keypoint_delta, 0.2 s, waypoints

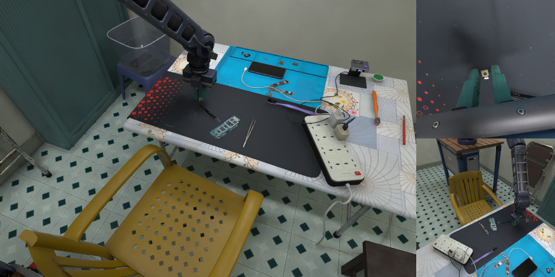R -38 651 741, 0 100 0, 93 0 -37, 19. Camera 666, -1 77 64, 100 1 0

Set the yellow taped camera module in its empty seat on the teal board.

R500502500508500497492501503
